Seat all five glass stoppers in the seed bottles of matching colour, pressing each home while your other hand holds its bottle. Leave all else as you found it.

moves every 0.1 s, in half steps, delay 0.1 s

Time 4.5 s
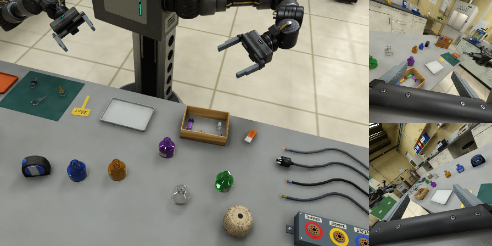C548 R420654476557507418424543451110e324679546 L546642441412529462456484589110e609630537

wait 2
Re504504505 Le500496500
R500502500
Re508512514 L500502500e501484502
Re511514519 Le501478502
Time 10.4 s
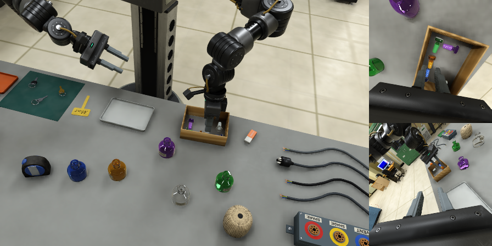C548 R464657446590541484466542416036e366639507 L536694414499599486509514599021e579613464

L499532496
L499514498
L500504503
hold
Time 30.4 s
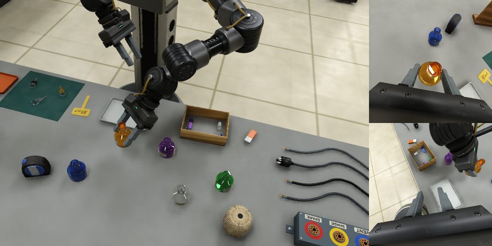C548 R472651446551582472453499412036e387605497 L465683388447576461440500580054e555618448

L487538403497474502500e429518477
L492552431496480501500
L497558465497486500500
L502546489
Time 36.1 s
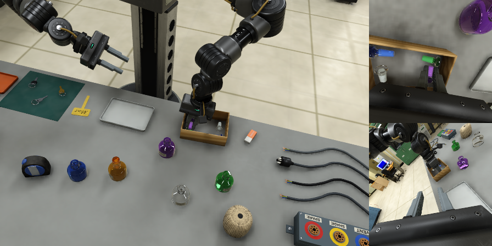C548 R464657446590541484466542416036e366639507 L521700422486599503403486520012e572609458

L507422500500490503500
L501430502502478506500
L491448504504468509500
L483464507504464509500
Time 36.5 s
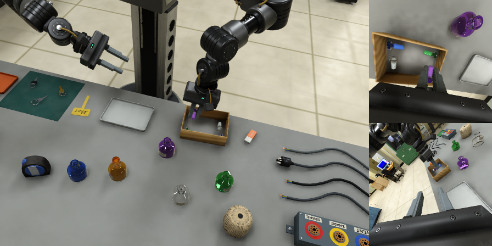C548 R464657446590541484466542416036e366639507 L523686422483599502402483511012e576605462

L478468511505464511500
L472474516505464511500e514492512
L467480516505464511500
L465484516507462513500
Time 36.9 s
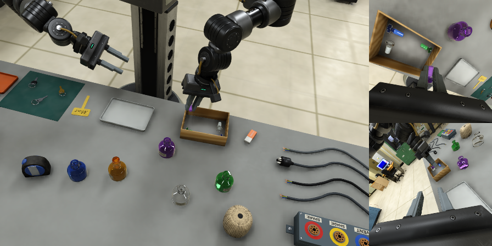C548 R464657446590541484466542416036e366639507 L518680424476597500404476485012e579604465

L463488517508464514500
L464490519508464514500
L464490519507464513500
L463490517509464513500
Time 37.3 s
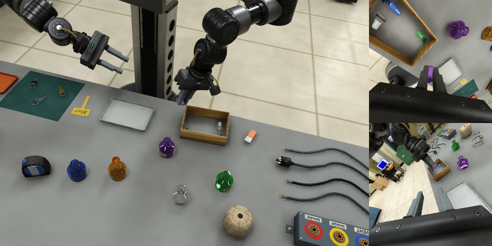C548 R464657446590541484466542416036e366639507 L511677428468595497414469458012e581604466

L463490517511466515500
L463488517511466515500
L464488519511466515500
L464490519512466513500
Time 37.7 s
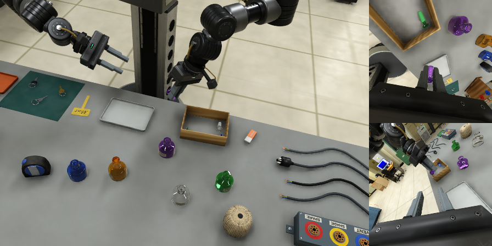C548 R464657446590541484466542416036e366639507 L503675431460591494432465436012e583605467

L463488517513466515500
L463488517513466515500
L464490519513468515500
L464490519515468517500
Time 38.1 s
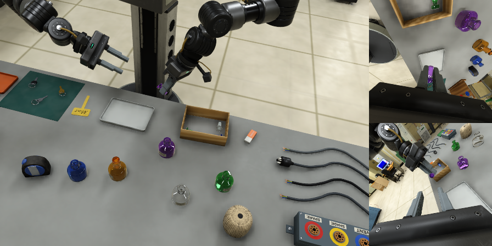C548 R464657446590541484466542416036e366639507 L495672435452587491454466418012e583606468

L463488517516468515500
L463488517516468515500e496496498
L462488520517468517500
L464488519517468517500
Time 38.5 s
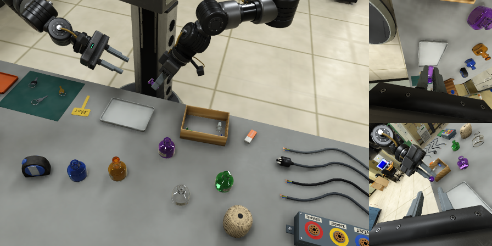C548 R464657446590541484466542416036e366639507 L487670439446583488478473406012e583606468

L464488519517470517500
L464488519517472517500
L463488517519472516500
L466488517519472516500
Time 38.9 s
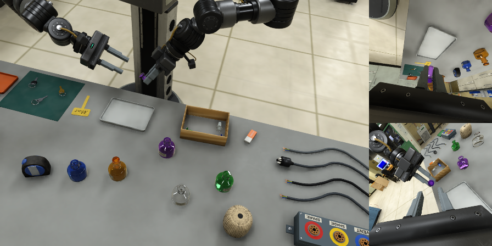C548 R464657446590541484466542416036e366639507 L480668442439578485503484401012e582607467

L469490515517476517500
L475492513514482512500
L481494509509488509500
L489496505505494504500
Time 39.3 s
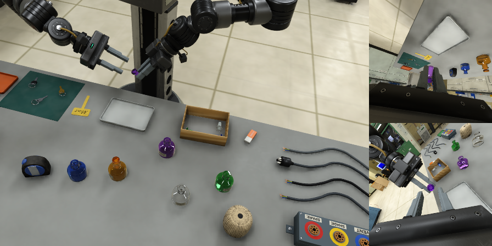C548 R464657446590541484466542416036e366639507 L473666446433573484521498402012e581608465

L495498504
hold
hold
hold
R513506498499500498500
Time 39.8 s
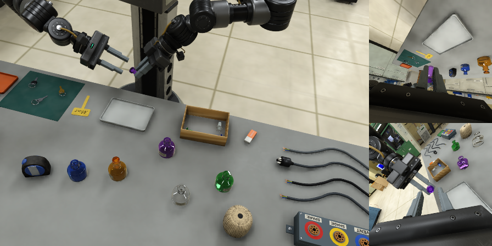C548 R464657446590541484466542416036e366639507 L472665446433572484524500403012e580608465

R528510494
R535512494497500500500
R531510495
R516508498499502498500
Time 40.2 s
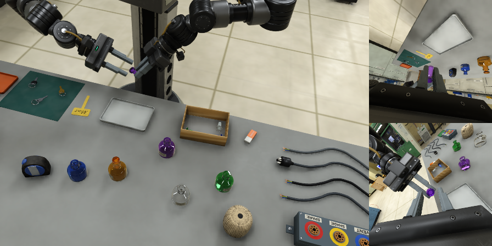C548 R469659445590540484466541415036e370640506 L472665446433572484524500403012e580608465

R504502499499502498500
hold
R498498501500500500464
hold
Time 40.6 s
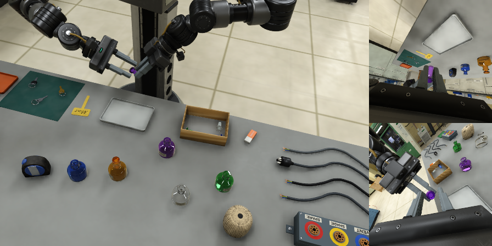C548 R471660445590540483466541415036e371641506 L472665446433572484524500403012e580608465

R500500500
hold
hold
hold
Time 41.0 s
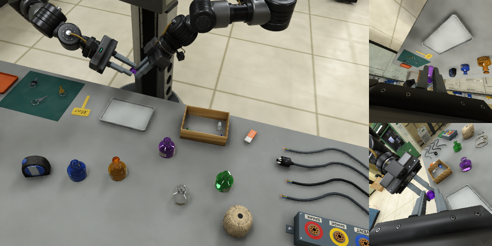C548 R471660445590540483466541415021e371641506 L472665446433572484524500403012e580608465

hold
hold
L500500500498500501510
hold
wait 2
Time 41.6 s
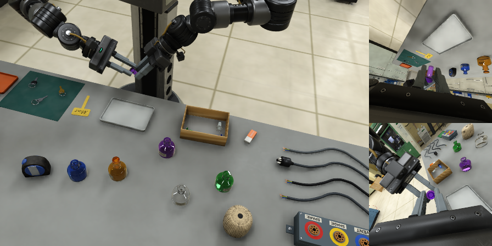C548 R471660445590540483466541415021e371641506 L472665446432572483524500403022e580608465

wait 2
L514492505
L529484506
L545480504493504497500
L550484498485510493500
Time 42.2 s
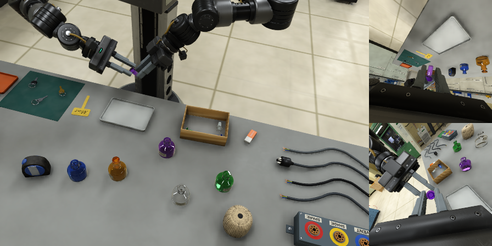C548 R470660445590540483466541415021e371641506 L475664447432572483524500403022e583608468

L539494486479514488500
L523506474474518484540
L512512469471520484540
L509514469471520484540
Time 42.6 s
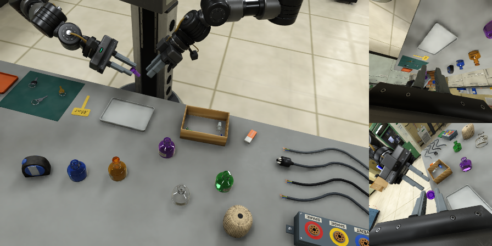C548 R471660445590540483466541415021e371641506 L483662444436574479514484402022e588607473

R501498502497500507500 L510514470473520483540
R501496502495500514500 L510514470473520483531
R500492500492502520500 L510512470473520483500
R500492500491502529500 L512512469473520480500e490494490
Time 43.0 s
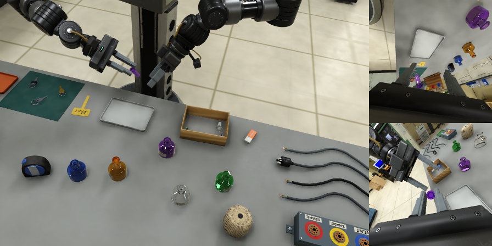C548 R471659445588543482464538415021e371639505 L485665438441576473496464407076e586608471

R501490502490502534500 L510514470473520480500e488494487
R501488502491502539500 L511514467473520480500e488496487
R498488501491500539500 L512514469476522480500e489500488
R498486501491500539500 L512510469478522479500e488500487
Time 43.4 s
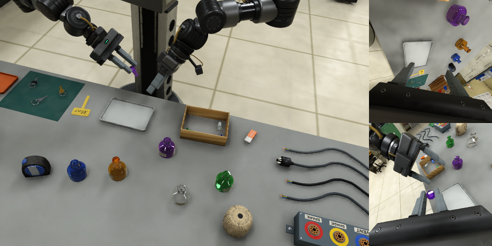C548 R471658445576561477456523413021e374627502 L487668431447578466476448418078e584607468

R498488501493500537500 L510512470476520478500e487500489
R498488501493498535500 L509512469476520478500e485496486
R498490501496498528500 L510514470476522478500
R498494501497500520500 L510512470478522479500
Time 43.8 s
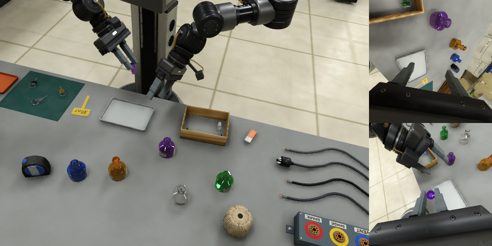C548 R471655445557578474453505412021e382612498 L490671424454580461456441432078e581607466

L510512470479520478500
R498498501500500503500 L509512469480522475500
L509512469480522475500
R500500500 L510512470480522475500
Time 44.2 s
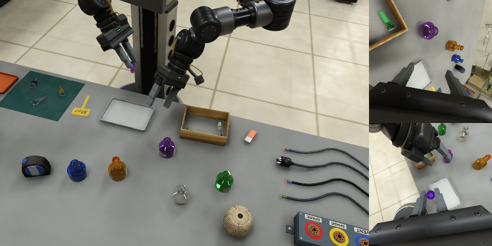C548 R470654445550582473453500412021e386607497 L492674418460580455436441451078e579607464

L512512469481520474500
L512512469481520474500
L510512470484522475500
L510512470484522475500
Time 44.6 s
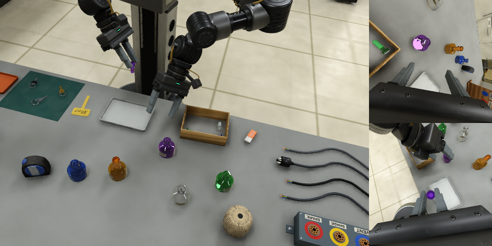C548 R471654445550582473453500412021e386607497 L494677411468580450419449470078e575608461

L510512470483522473500
L510512470483522473500
L510512470484522472500
L512512469486520471500
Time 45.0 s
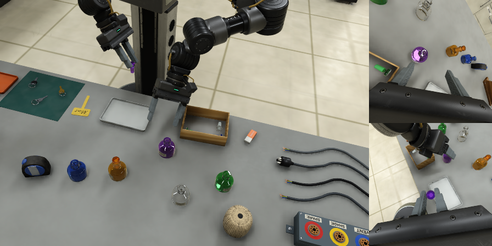C548 R470654445550582473453500412021e386607497 L497679405475580445407463490078e573608459

L510510470487520472500e481494487
L510510470487520472500
L512510472487520472500
L510510476490518475500
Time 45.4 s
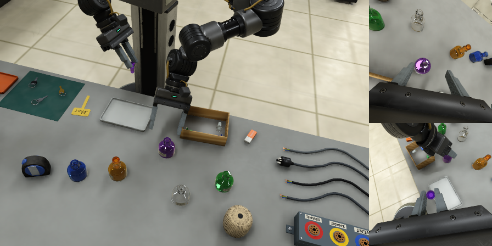C548 R470654445550582473453500412021e386607497 L499682398482579441402483507078e569608456

L509508479493514480500
L505506484495508486500
L501504492497504492500
hold
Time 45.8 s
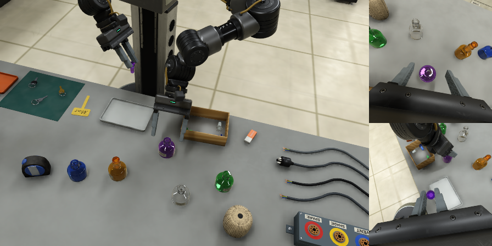C548 R470654445550582473453500412021e386607497 L501684393488577438402499518078e566608454

L501498502
hold
hold
hold
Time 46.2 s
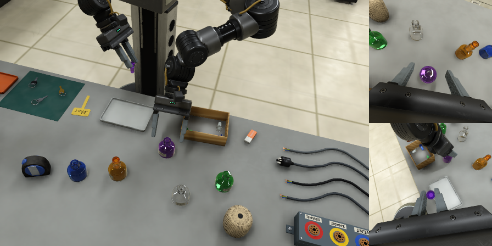C548 R470654445550582473453500412021e386607497 L501684393488577437402500519078e566608454

L499516498
L499532498500500500488
L502550499
L500556497
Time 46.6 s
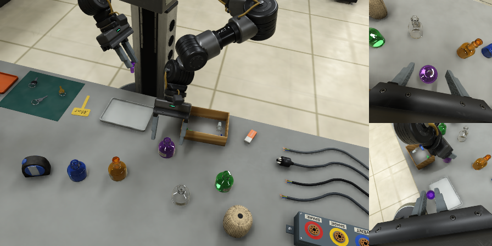C548 R470654445550582473453500412021e386607497 L501688393488577438402500519075e565610454

L502550499
L500534500
L500516500
hold
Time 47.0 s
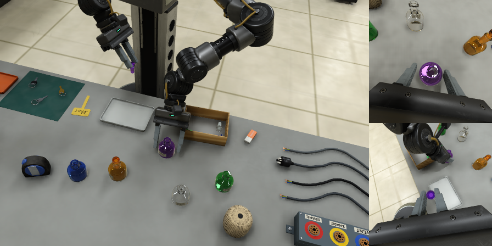C548 R470654445550582473453500412021e386607497 L501698392488577438402500519066e564615453

L500500500
L500500500500500500460
L500500500500500500460
L498498501500500500460
hold
L500498500500500500460
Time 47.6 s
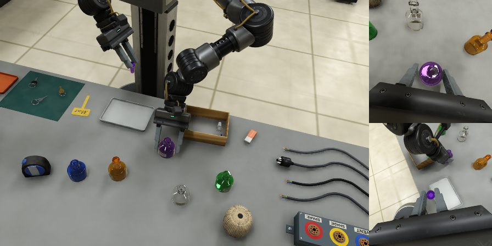C548 R470654445550582473453500412021e386607497 L501698392488577438402500519055e564616453

L500500500500500500490
L500500500500500500490
L498498501500500500490
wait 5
L501482502500502500500
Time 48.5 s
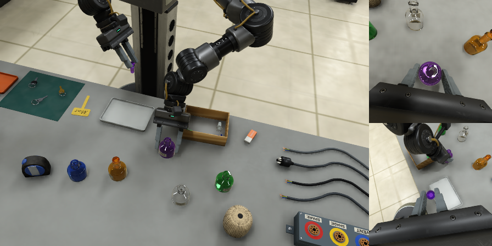C548 R470654445550582473453500412021e386607497 L501698392488577438402500519054e564615453

L500466503500506500500e509478506
L494452512503516498500
L486446522506526495500
R498500501 L478452538508532497500
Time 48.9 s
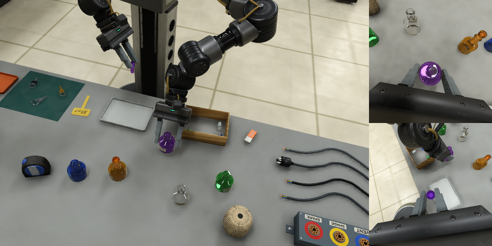C548 R470654445550582473453500412021e386607497 L500690394484578440404501527054e566612454

L472462553508536497500
L467474561506538498500
L465482565504540499500
L465486567504540499500
